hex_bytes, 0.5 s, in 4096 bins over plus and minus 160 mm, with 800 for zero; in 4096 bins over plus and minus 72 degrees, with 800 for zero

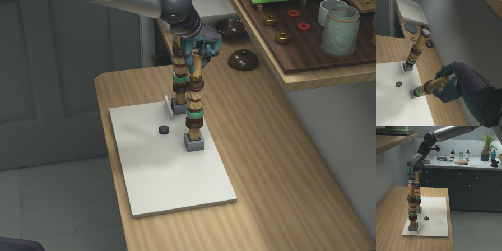R 24 800 1251, -1 100 -1, 57 1 82, 20, tips 14 29 124, 24 64 125, 5 64 124, -10 40 60, -21 40 54. Base. Camera 1061, 0 62 79, 100 -1 0

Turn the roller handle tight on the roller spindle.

80C8008128007FDCE1F498008008008008008008008008007FB8117E57F380A7E1800800800
